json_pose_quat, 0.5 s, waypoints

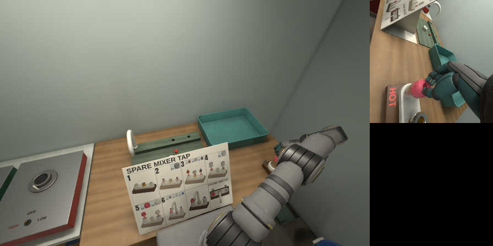R 298 -444 139, 0 -1 -100, 74 67 -1, 15, tips 13 26 104, 20 53 105, 5 53 105. Base. Camera 15 136 759, 70 -22 -68, -30 -95 0
{"arm": {"position": [0.298, -0.444, 0.139], "rotation": [0.004, 0.406, 0.914, -0.006], "gripper": 0.015, "thumb": [0.013, 0.026, 0.104], "index": [0.020, 0.053, 0.105], "middle": [0.005, 0.053, 0.105]}, "base": [0.000, 0.000, 0.000]}

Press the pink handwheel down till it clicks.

{"arm": {"position": [0.299, -0.445, 0.137], "rotation": [0.000, 0.406, 0.914, -0.001], "gripper": 0.000, "thumb": [0.014, 0.042, 0.099], "index": [0.018, 0.045, 0.103], "middle": [0.005, 0.046, 0.102]}}
